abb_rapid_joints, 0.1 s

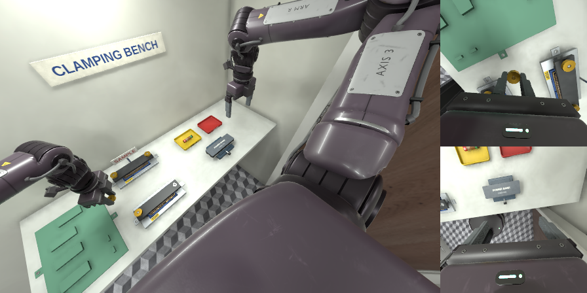R joints -18 128 8 99 -69 33 114, 440 -455 278, 0 0 -100, 0 -100 0, 110. L joints 92 23 -110 77 -72 5 29, 546 129 86, 0 1 -100, 90 -43 0, 27. Torso joints 760. Base. Camera 113 -53 660, 46 -42 -78, -67 -74 0
T_ROB_R: MoveAbsJ [-18.0,127.5,7.7,99.2,-69.4,32.6,114.0], vmax, fine, tool0;
T_ROB_R: g_MoveTo 110.0;
T_ROB_L: MoveAbsJ [91.9,23.5,-109.8,77.1,-71.8,5.5,28.6], vmax, fine, tool0;
T_ROB_L: g_MoveTo 27.1;
Set_torso [760.0];
Set_base [0.0,0.0,0.0];

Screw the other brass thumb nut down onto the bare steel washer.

T_ROB_R: MoveAbsJ [-17.9,127.5,7.7,99.3,-69.4,32.6,114.1], vmax, fine, tool0;
T_ROB_L: MoveAbsJ [91.9,19.0,-109.5,78.8,-71.7,5.5,57.8], vmax, fine, tool0;
T_ROB_L: g_MoveTo 0.5;
Set_base [0.0,0.2,0.0];
